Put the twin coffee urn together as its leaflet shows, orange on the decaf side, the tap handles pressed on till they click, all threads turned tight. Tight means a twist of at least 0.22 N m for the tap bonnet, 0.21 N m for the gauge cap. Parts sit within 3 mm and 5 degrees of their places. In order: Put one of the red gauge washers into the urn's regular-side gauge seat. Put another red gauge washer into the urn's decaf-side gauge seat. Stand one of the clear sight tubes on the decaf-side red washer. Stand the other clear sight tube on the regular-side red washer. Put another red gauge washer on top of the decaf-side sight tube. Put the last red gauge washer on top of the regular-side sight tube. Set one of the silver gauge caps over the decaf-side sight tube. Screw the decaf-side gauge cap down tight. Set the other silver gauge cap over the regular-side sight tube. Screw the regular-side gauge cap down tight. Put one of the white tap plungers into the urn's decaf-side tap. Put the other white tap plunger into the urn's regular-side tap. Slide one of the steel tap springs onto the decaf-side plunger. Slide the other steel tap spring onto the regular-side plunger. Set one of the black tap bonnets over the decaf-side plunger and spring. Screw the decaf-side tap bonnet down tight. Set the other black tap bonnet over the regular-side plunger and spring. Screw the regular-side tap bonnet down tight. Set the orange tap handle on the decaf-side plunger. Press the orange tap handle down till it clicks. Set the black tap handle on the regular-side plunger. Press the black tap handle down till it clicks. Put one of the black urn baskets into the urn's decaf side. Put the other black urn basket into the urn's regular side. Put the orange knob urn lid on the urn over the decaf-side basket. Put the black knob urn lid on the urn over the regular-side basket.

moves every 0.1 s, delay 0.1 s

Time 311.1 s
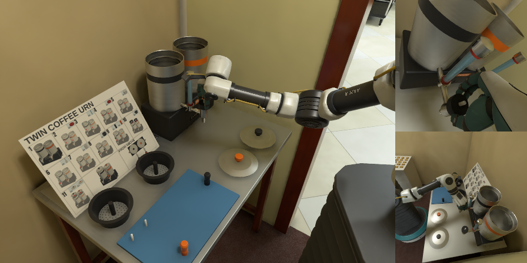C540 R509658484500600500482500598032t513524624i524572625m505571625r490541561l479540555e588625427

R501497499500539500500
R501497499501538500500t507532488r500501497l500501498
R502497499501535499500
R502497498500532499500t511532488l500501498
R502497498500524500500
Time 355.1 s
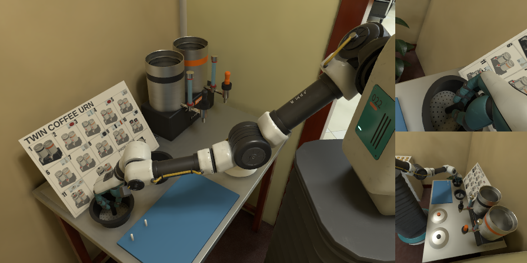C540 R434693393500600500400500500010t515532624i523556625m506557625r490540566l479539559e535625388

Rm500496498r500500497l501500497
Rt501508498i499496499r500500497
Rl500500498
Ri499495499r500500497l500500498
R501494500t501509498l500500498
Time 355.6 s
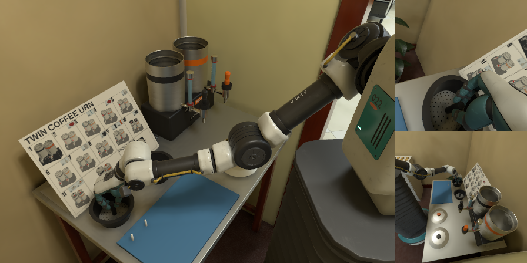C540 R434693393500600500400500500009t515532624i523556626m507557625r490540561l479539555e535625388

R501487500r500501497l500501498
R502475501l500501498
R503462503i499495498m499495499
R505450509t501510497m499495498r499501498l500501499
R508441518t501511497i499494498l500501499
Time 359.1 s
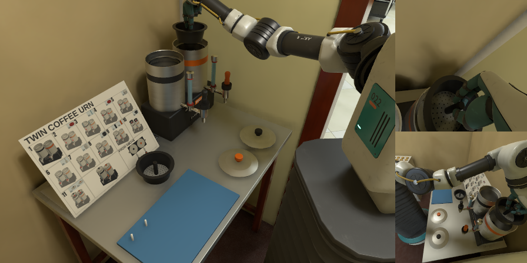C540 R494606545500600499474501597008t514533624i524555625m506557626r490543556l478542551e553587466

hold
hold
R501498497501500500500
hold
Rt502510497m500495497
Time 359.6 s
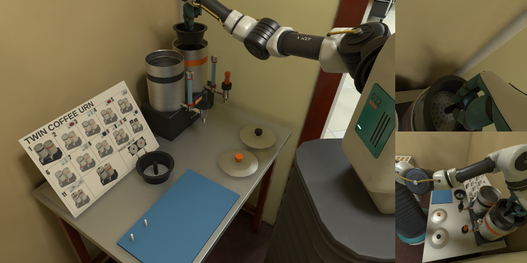C540 R494607546500600500474500596008t514533624i524555625m506557626r490543556l478542551e553587466

hold
hold
R502497497
R502497496
hold
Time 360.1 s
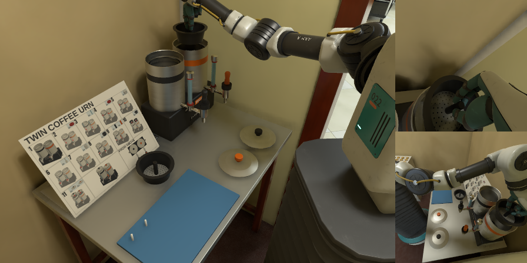C540 R494607545500600500474500596008t514533624i524555625m506557625r490543556l478542551e553588466

hold
hold
R502499498
R502501497
R502506497
R502512497
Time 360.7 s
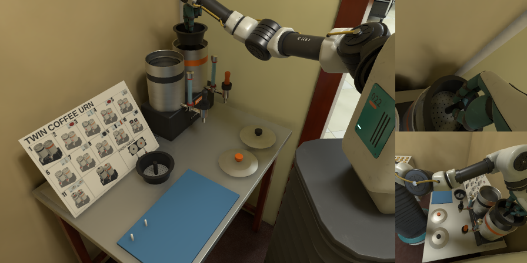C540 R494608545500600500474500596008t514533624i524555625m506557625r490543556l478542551e554588466

R502521498
R502526498
R502524498
R502517498
R502512498
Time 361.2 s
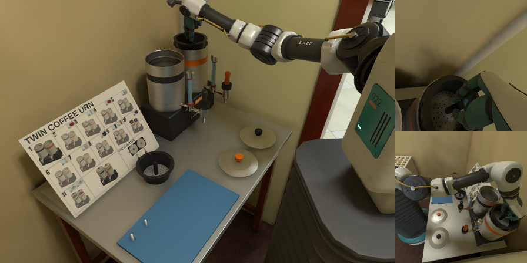C540 R494619545500600500474500596008t514533624i524555625m506557625r490543556l478542551e558593467

R502512498
R501512497
R501512497
R502510498t503510497
R502509498
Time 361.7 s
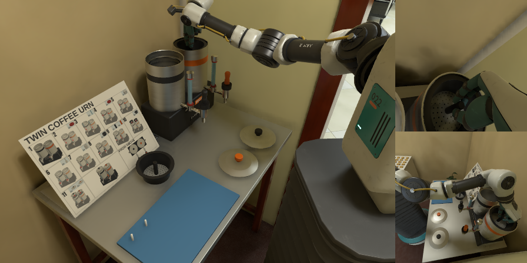C540 R494626545500600500474500596008t514533624i524555625m506557625r490543556l478542551e560595467

R502507498
R501506498
hold
hold
hold
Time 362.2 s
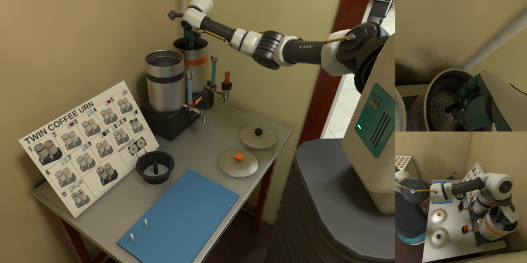C540 R494629545500600500474500596008t516533624i524555625m506557625r490543556l478542551e560597467

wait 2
R502499497t500505498i499497499m500498499
Rt500499500i500499500m500499500
Rt500498500i500502500m500502500
Rt500496500i500504500m500504500
Rt500490500i500512500m500512500r500499502l500499501
Ri500514500m500514500r500496504l501497503
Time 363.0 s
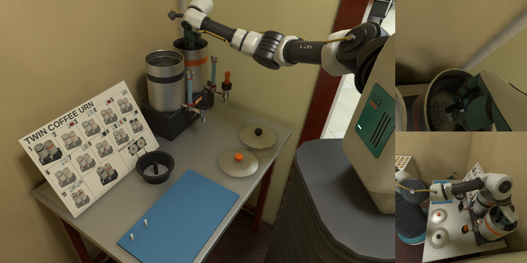C540 R494629545500600500474500596012t515531624i524557625m506559625r490543556l478542551e560597467

Rt500495500m500509500r500499505l500499504
Ri499505500m500503500r500499503l500499503
Ri499501500r500501505l501499506
hold
Ri500499500
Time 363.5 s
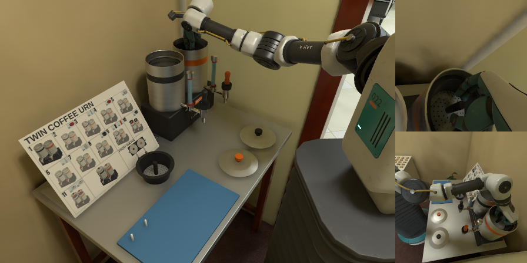C540 R494630545500600500474500596032t515523624i524570625m506570625r490541561l478540555e560597467

Rr500500502
hold
Rr500499501
R502493498r500499501
R502484498
R501473497
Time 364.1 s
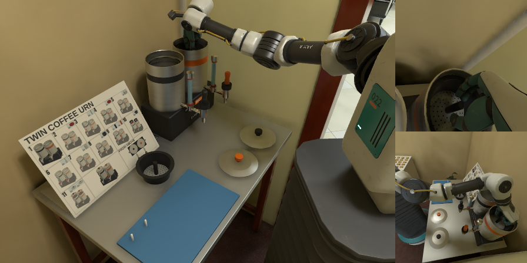C540 R494628545500600500474500596032t515523624i524570625m506570625r490540566l479539559e560597467

R500465493
R496464481500499501500
R492469463500497500500
R487476447500495500500
R485480437499493500500
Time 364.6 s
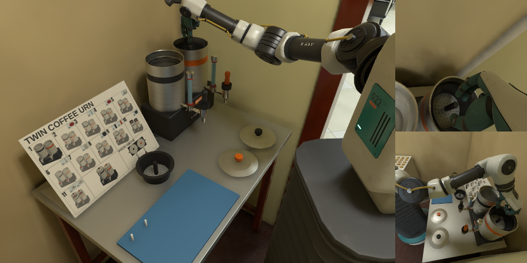C540 R492614536500600501471499596032t515523624i524570625m506570625r490540566l479539559e562594469

R483484432499492500500
R482489430499490500500
R481497431499489500500
R481505431499488499500
R481514432499488499500
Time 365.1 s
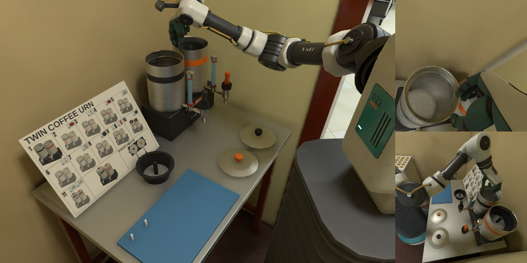C540 R483609504500600501457499590032t515523624i524570625m506570625r490540566l479539559e565599467

R481522434499488500500
R482529437499487500500
R484535441499487500500
R485540444500487500500
R486543447500488500500
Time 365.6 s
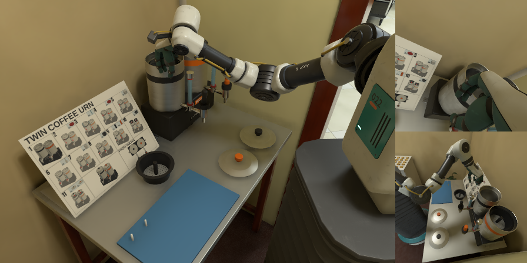C540 R475623474500600500439500579032t515523624i524570625m506570625r490540566l479539559e557617452

R487546449500488500500
R487549452500488500500
R488552455500489500500
R489554459500490500500
R491558462500491500500
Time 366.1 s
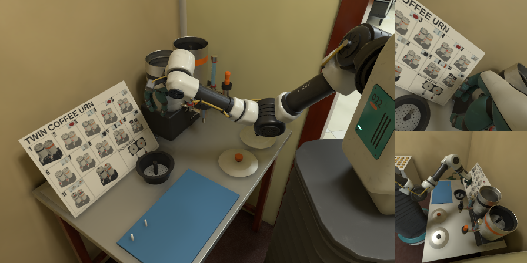C540 R468647451500600500425500566032t515523624i524570625m506570625r490540566l479539559e557634429

R492560467500491501500
R494561474500493501500
R496559481
R498550488500498500500
R499537494
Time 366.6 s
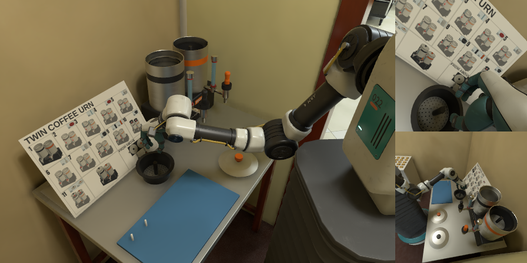C540 R464676438500600500418500557032t515523624i524570625m506570625r490540566l479539559e562642413

R500521498500500501500
R501508499
R501501499
hold
hold
hold
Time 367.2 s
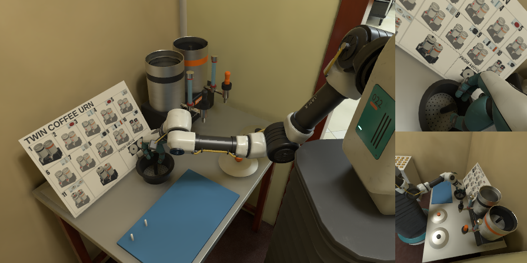C540 R464685437500600500418500557032t515523624i524570625m506570625r490540566l479539559e564643410

hold
R500498500
R499498500
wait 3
R501506499
R502514499
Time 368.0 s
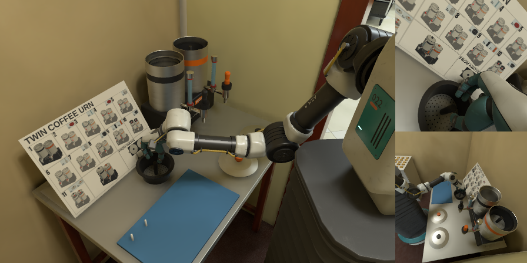C540 R464685437500600500418500557032t515523624i524570625m506570625r490540566l479539559e563643410

R502519499
R501518500
R501511500
hold
R501499499
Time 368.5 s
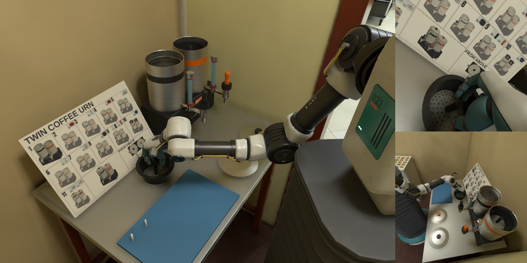C540 R464693437500600500418500557032t515523624i524570625m506570625r490540566l479539559e564643410

hold
hold
Rt500504500i500496500m500496500
hold
Ri500496500m500495500
Rt500503500i500495500m500495500
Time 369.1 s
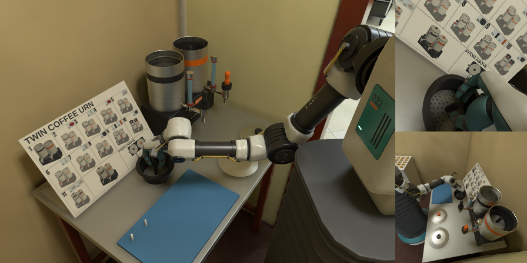C540 R464693437500600500418500557025t515527624i524566625m506567625r490540566l479539559e564643410

Rt500503500
Rt499503500i500495500m500495500
Rt499503500i500495500m500495500
Rt500503500i500495500m500495500
Rt500504500i500495500m500495500
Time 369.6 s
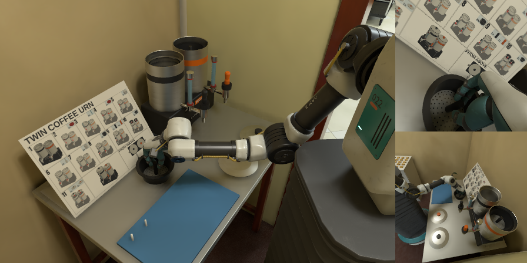C540 R464693437500600500418500557014t515530624i524560626m506560625r490540566l479539559e564643410

Rt500504500i500495500m500495500
Rt500499500i500499500m500498500
Rt500504499i499498499m500499499
Rt501509497i499496498m500497498r500500497l500501498
Rt501513497i499495498m500496498l500500497
Rt501511497m500496498r500500497l501500497
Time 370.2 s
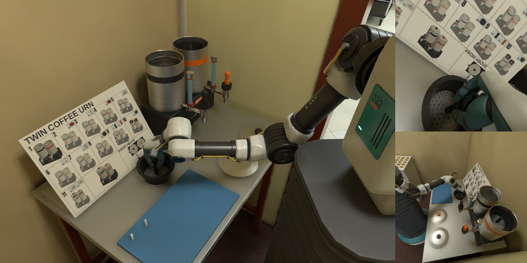C540 R464693437500600500418500557010t515532624i524557625m506557625r490540565l479539559e564643410

Rt501511497i499494498m500495498r500500497l501500497
Rr500500497
Rl500500498
Rr500500497l500500498
R500497499
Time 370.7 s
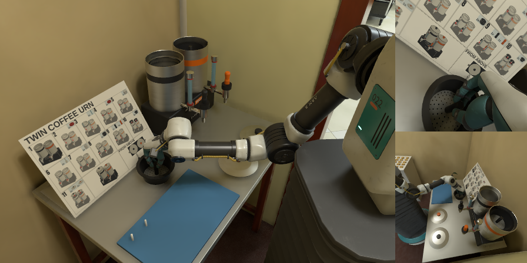C540 R464693437500600500418500557008t515533624i524556625m506556625r490540560l479539554e564643410

R500491499
R500482499r500501498l500501498
R501469501
R501459503
R501447506r499501499l500501499
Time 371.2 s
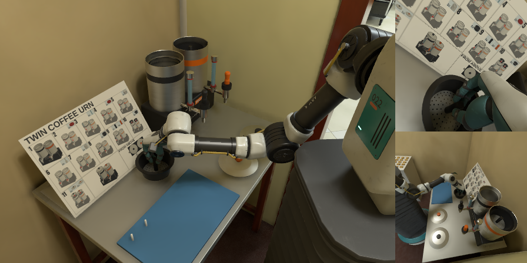C540 R464685438500600500418500557008t515533624i524556625m506557625r491541557l479540552e564643410

R501438509
R502433514
R503432518m500494497r500502499l500501500
R503432522
R503434524
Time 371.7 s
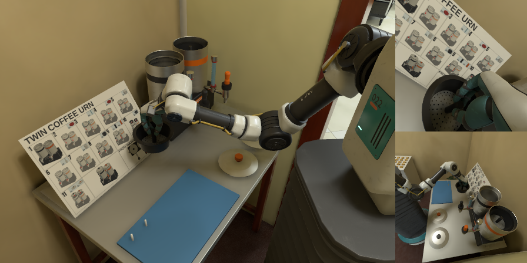C540 R464659443499600500418499557008t515533624i524556625m506557625r490542556l478541551e560639419

R503435527
R504435529
R504435531
R504437533
R505439536
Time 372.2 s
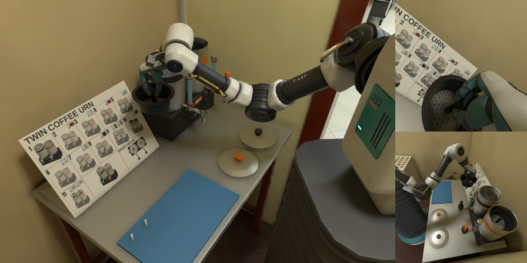C540 R466626459500600500418500557008t515533624i524556625m507556625r490543556l478542551e552626437

R505442539
R506446544
R506451549
R507461554
R506471559t502511497
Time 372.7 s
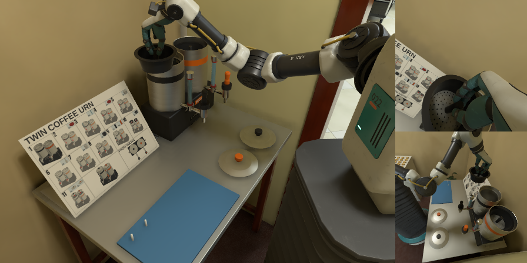C540 R468600480500600500418500557008t515533624i524556625m507556625r490543556l478542551e547606453

R507487561
R507501557
R506515545
R504523531
R502525515
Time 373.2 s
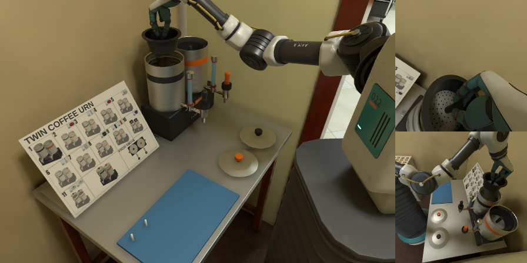C540 R470599507500600499418500557008t516533624i524556625m507556625r490543556l478542551e550594462

R501519506
R501510500
hold
hold
hold
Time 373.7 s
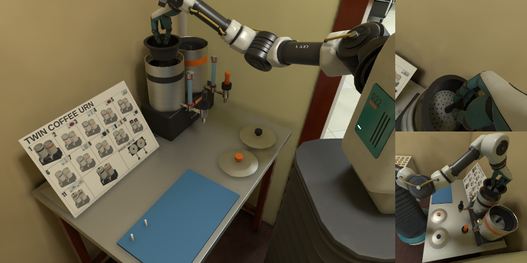C540 R470607510500600500418500557008t516533624i524556625m507556625r490543556l478542551e554596463

hold
hold
R502498498
hold
R502498498
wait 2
R502499499
R502501499
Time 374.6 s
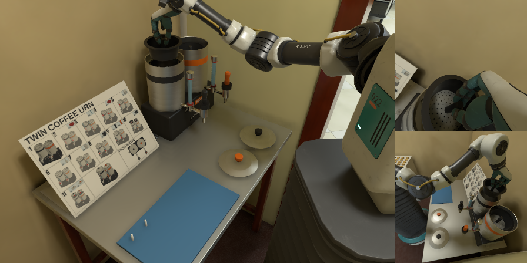C540 R470607510500600500418500557008t516533624i524556625m507556625r490543556l478542551e554596464

R501506499
R501512499
R501521498
R502526498
R502523499
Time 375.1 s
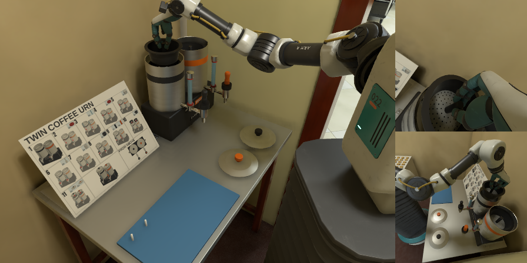C540 R470612510500600500418500557008t516533624i524556625m507556625r490543556l478542551e556598464

R502517499
R501513499
R501512498
R501511498
R501511498
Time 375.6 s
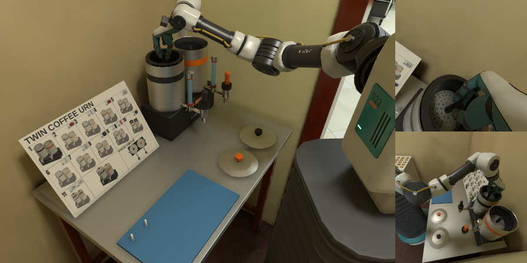C540 R471622510500600500418500557008t516533624i524556625m507556625r490543556l478542551e560601464

R501511499
R501510499
R501508499
R501505498
R502502498
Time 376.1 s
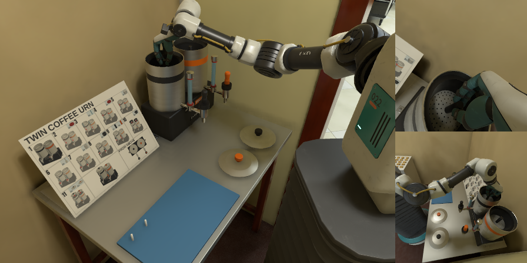C540 R470628510500600500418500557008t516533624i524556625m507556625r490543556l478542551e561603464

hold
hold
R501499499
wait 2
Rt501506498i499497499m499498499
Rt500499500i500499500m500499500
Rt500498500i500502500m500502500
Rt500496500i500504500m501504500
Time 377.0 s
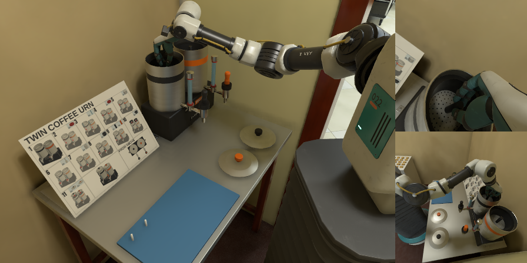C540 R471629510500600500418500557009t516533624i524557626m506556625r490543556l478542551e561604464

Rt500490500i500513500m500513500r500499502l500499501
Rt500482500i499519499m500520500r500500504l500500503
Rt499487500i499517500r500499504l500499504
Rt499493500i499509500r500498506l501497504
Rr500498505l501498505
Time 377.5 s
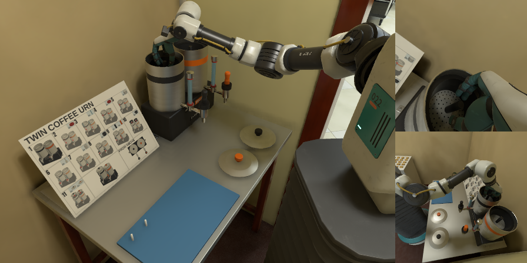C540 R471629510500600500418500557043t515517624i524575625m507575625r490543559l478541554e561604464

Rr500499504
hold
Rr500500502l500500502
hold
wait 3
R501493499
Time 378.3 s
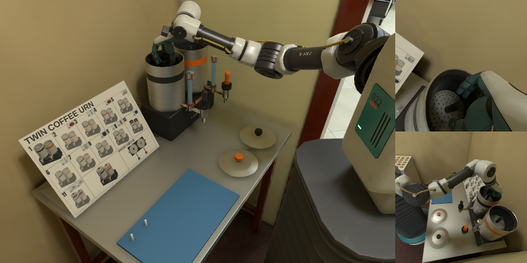C540 R471629510500600500418500557047t515516624i523577626m507578625r490541566l478539560e561604464

R501484499
R500473497
R500466493
R496468481
R491478463
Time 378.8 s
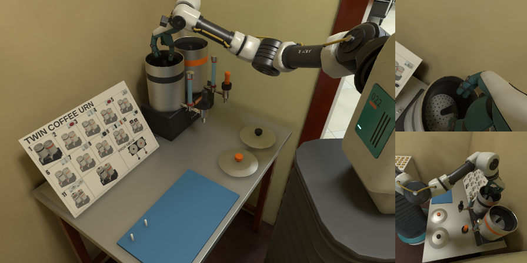C540 R470620509500600500418500557047t515516624i523577626m507578625r490541566l478539560e560601464

R487490445
R486499434
R493507431
R503516432
R517523437499498499500
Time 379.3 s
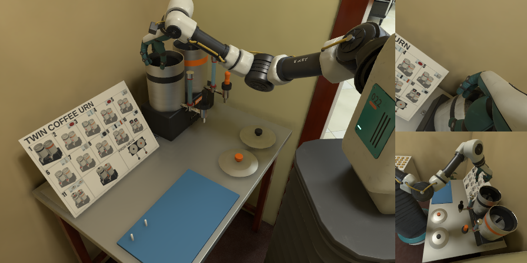C540 R465618481499600501418499557047t515516624i523577626m507578625r490541566l478539560e553610455

R528529441499495499500
R536532448500490500500
R540535452500484500500
R542536456499479499500
R543537459499477499500
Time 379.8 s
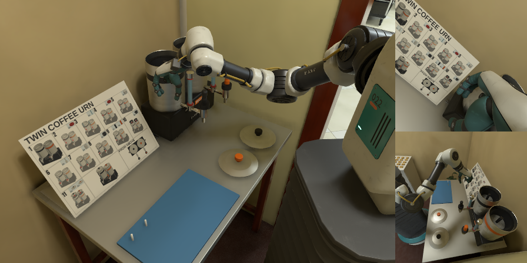C540 R480633455499600501410499544047t515516624i523577626m507578625r490541566l478539560e571622454

R542540460499475499500
R542544459499475499500
R538547461499477499500
R532549467499480499500
R523545476499485500500
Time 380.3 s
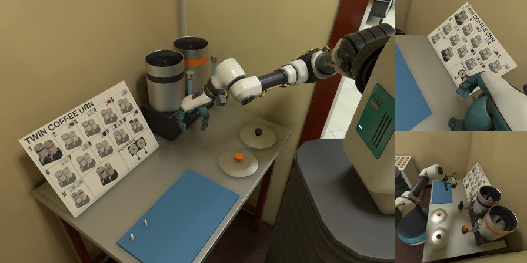C540 R500654438500600501400500507047t515516624i523577626m507578625r490541566l478539560e597610467

R513537486
R505524493500497500500
R501512496
hold
hold
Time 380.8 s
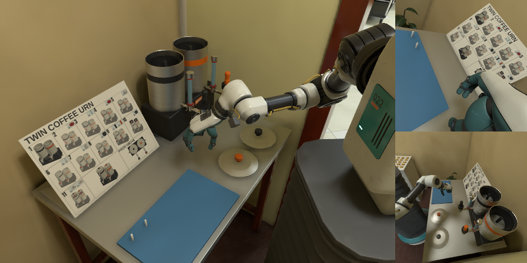C540 R505667433499600500400500497047t515516624i523577626m507578625r490541566l478539560e607625454

hold
hold
hold
R498499499
R497499499
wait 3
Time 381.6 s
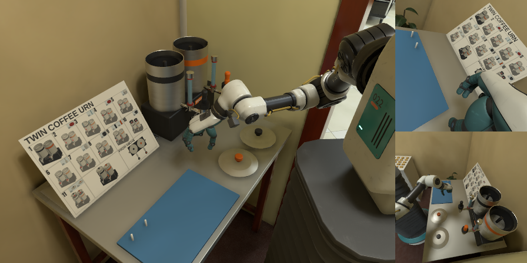C540 R505667433500600500400500497047t515516624i523577626m507578625r490541566l478539560e607625453

B500499497
B500496485
B500492468
B500489452
B500485440
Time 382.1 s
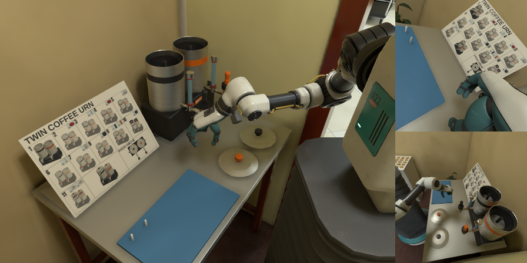C540 R509667440500600500400500503047t515516624i523577626m507578625r490541566l478539560e611625455

B500483433
B500483432
B500485436
R499498497 B500487444
R499498497500500500500 B500490459
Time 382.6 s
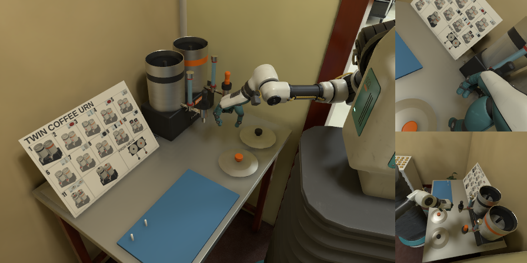C540 R533667467500600500403500526047t515516624i523577626m507578625r490541566l478539560e635625457

B500494476
hold
hold
hold
hold
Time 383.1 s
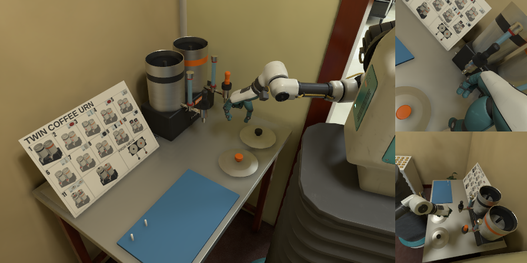C540 R540667472500600500405500532047t515516624i523577626m507578625r490541566l478539560e643625456

hold
hold
hold
hold
hold
R499504492500499500500
